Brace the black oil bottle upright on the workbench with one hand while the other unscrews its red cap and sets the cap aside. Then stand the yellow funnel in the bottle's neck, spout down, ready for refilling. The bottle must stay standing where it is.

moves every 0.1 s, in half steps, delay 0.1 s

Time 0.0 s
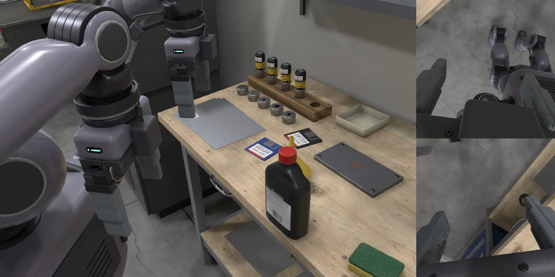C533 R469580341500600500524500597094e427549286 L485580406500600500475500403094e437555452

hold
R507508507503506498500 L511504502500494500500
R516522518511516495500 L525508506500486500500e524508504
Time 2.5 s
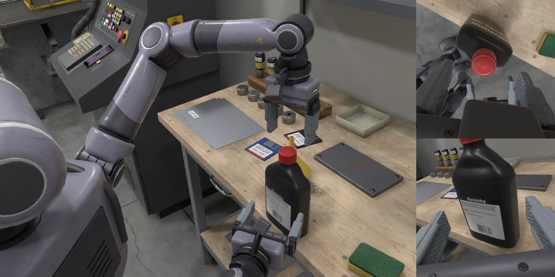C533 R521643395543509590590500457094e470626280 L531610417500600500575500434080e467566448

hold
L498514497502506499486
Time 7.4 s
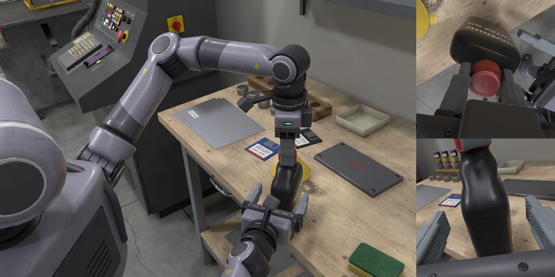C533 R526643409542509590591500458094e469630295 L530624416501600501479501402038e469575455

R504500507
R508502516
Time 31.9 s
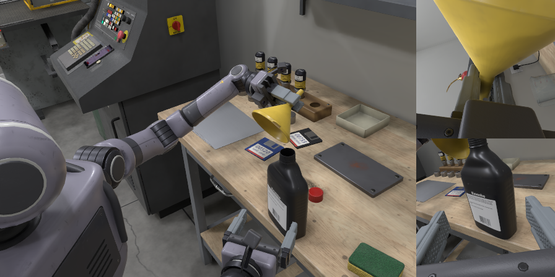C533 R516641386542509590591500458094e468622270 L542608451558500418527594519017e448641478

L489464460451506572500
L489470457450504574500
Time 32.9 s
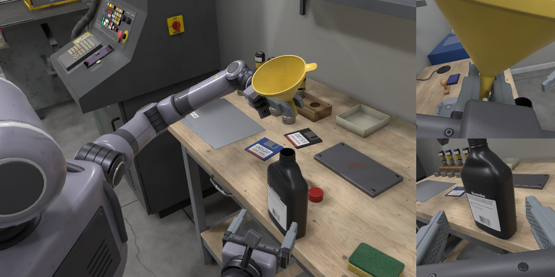C533 R516641386542509590591500458094e468622270 L535599423550500413416525452017e444631482

L481530429474506545500
L485536446486504526500
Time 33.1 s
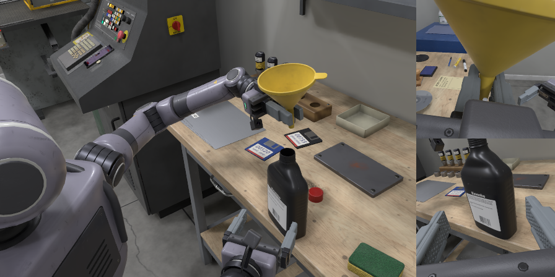C533 R516641386542509590591500458094e468622270 L534602416548500412412505452017e443631482

L491536468
L496528486
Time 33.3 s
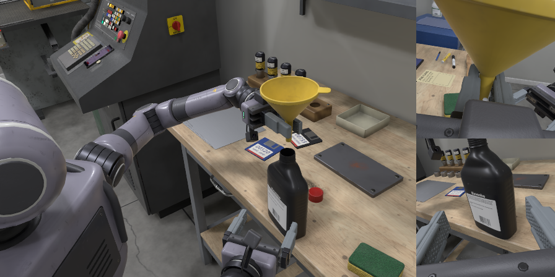C533 R516641386542509590591500458094e468622270 L532606412547500412412500453017e442632482

L498520494
hold
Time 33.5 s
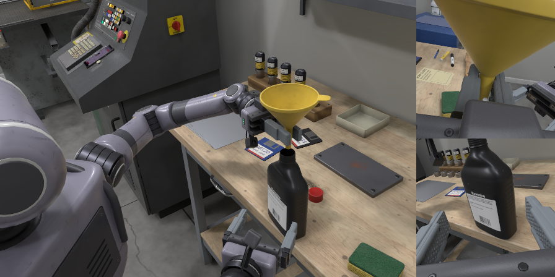C533 R516641386542509590591500458094e468622270 L532608411547500412412500453017e442633482

L500504500
hold
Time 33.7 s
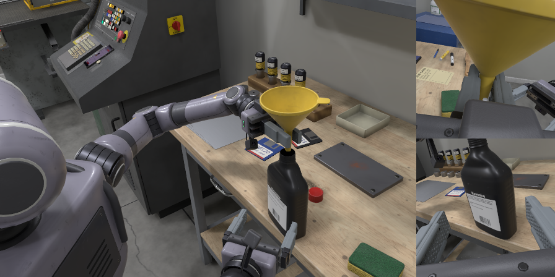C533 R516641386542509590591500458094e468622270 L532609411547500412412500453017e442633482

hold
L501504502
L500508504501502502500
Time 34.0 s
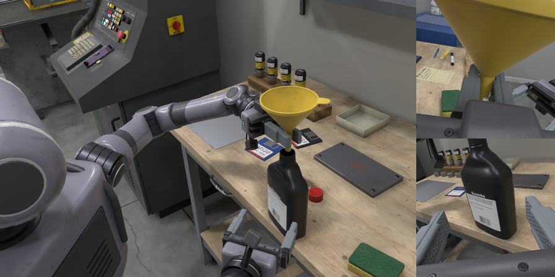C533 R516641386542509590591500458094e468622270 L532609411547500412412500453017e442634482

L500514504
L499518503
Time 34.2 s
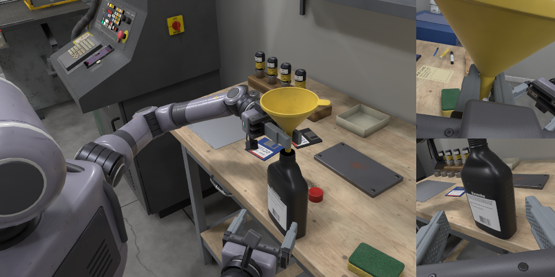C533 R516641386542509590591500458094e468622270 L532611411546501411411500454017e442634481

L500518500
L500514500500500500510
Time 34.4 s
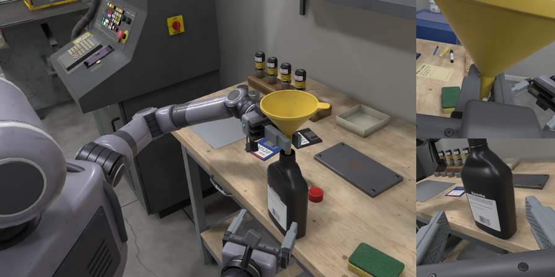C533 R516641386542509590591500458094e468622270 L532613412546500411411500454017e441635481

L500510500500500500506
L500506500500500500517
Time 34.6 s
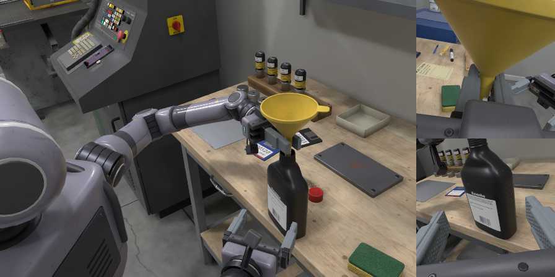C533 R516641386542509590591500458094e468622270 L532614412546500411411500454017e441635481

L500504500
L500504500500500500528
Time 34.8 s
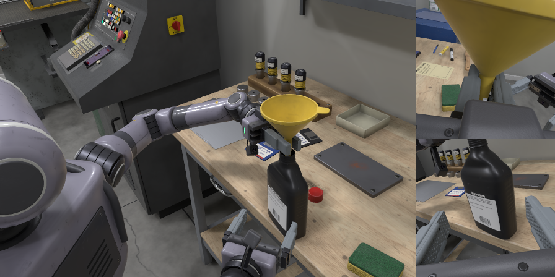C533 R516641386542509590591500458094e468622270 L532614412546500411411500454028e441636481

L500504500
L500504500500500500533
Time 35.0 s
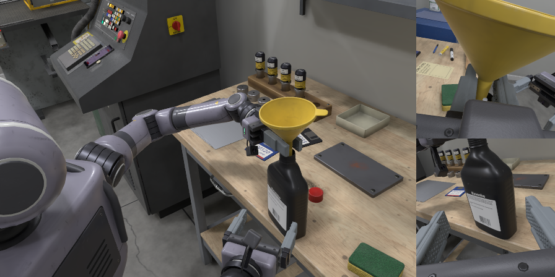C533 R516641386542509590591500458094e468622270 L532615412546500411411500454023e441636481

L500504500
L500504500500500500540
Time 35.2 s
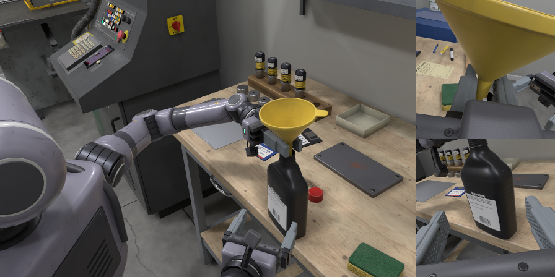C533 R516641386542509590591500458094e468622270 L532615412546500411411500454036e441636481

L500506500500500500532
L500506500500500500514
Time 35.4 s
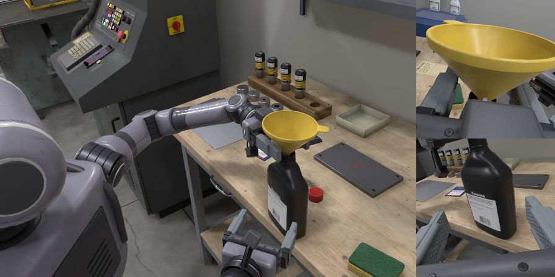C533 R516641386542509590591500458094e468622270 L532616412546500411411500454068e441636481

L500506500
L500508500500500500509
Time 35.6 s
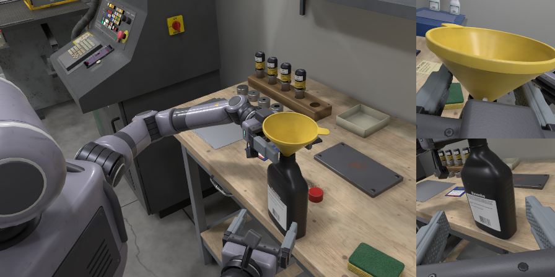C533 R516641386542509590591500458094e468622270 L532616412546500411411500454078e440637481

L500510500
L500508500500500500506
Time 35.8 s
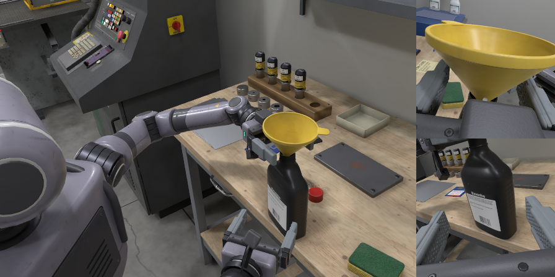C533 R516641386542509590591500458094e468622270 L532618412546500411411500454087e440637481

L500506500
L500504500
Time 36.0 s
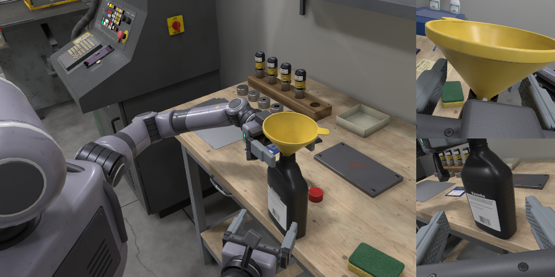C533 R516641386542509590591500458094e468622270 L532618412546500411411500454093e440637481

hold
L500502500
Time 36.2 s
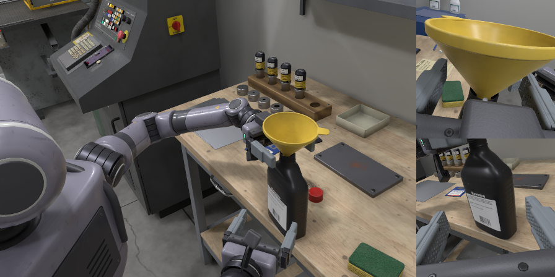C533 R516641386542509590591500458094e468622270 L532618412546500411411500454093e440638481

hold
hold
L493500511
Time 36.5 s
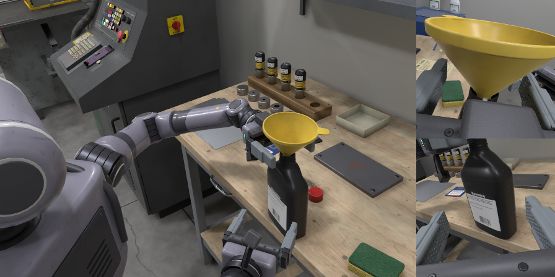C533 R516641386542509590591500458094e468622270 L532619412546500411411500454093e440638481

L487500525
L480500539
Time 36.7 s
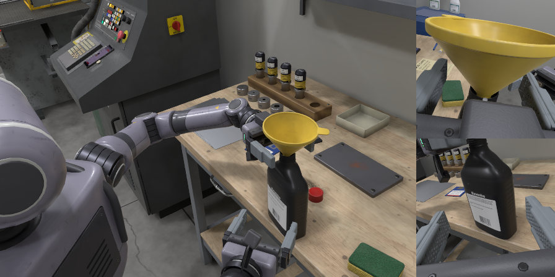C533 R516641386542509590591500458094e468622270 L531619413546500411411500454093e438639481

L473500548
L470500557
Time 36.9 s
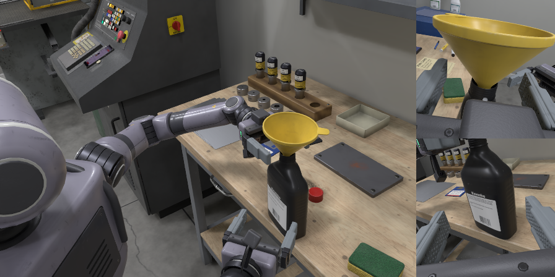C533 R516641386542509590591500458094e468622270 L529619418546500411411500454093e435642480

L469500563
L469500560
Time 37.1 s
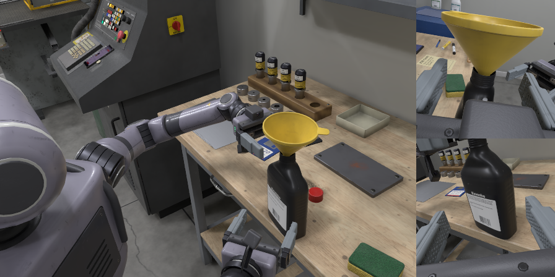C533 R516641386542509590591500458094e468622270 L526619424547500411411500453093e432645479

L472500553
L478500540
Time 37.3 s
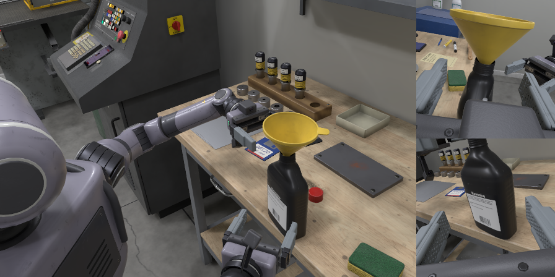C533 R516641386542509590591500458094e468622270 L522619431546500411411500454093e429647479

L485500528
L492500514
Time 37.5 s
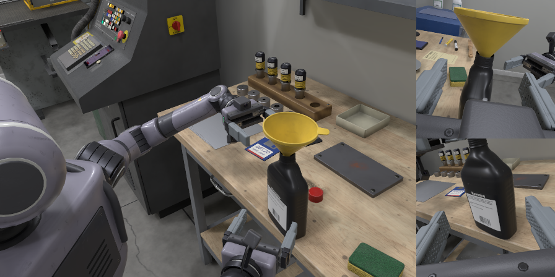C533 R516641386542509590591500458094e468622270 L520619435546500411411500454093e428647478

hold
hold
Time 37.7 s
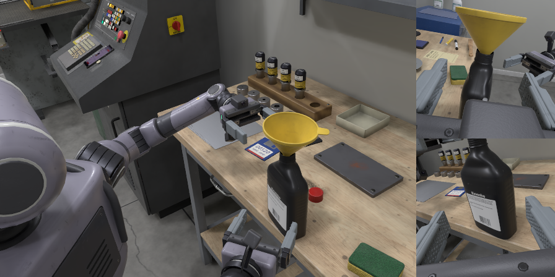C533 R516641386542509590591500458094e468622270 L519619436546500411411500454093e428648478

hold
hold
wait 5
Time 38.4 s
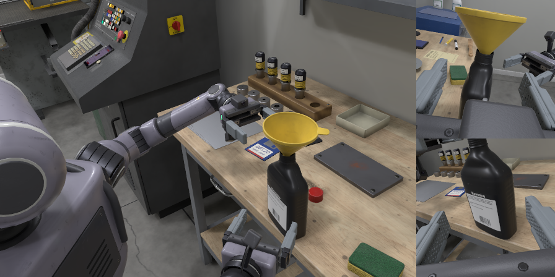C533 R516641386542509590591500458094e468622270 L519619436546500411411500454093e428647478

hold
hold
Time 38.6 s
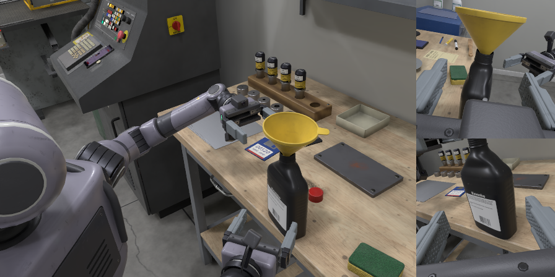C533 R516641386542509590591500458094e468622270 L519619436546500411411500454093e428647478

hold
hold
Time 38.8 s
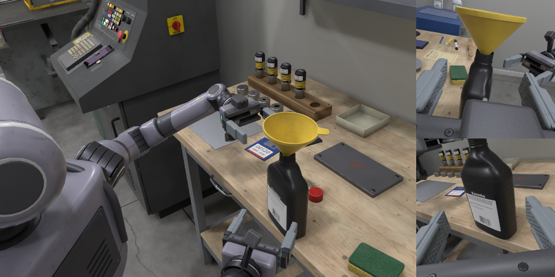C533 R516641386542509590591500458094e468622270 L519619436546500411411500454093e428647478

hold
hold
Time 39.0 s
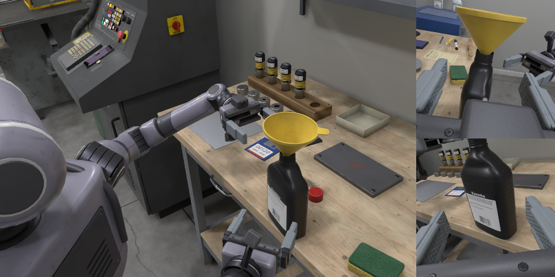C533 R516641386542509590591500458094e468622270 L519619436546500411411500454093e428647478

hold
hold
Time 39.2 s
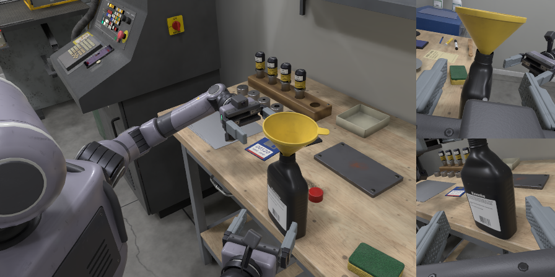C533 R516641386542509590591500458094e468622270 L519619436546500411411500454093e428647478

done
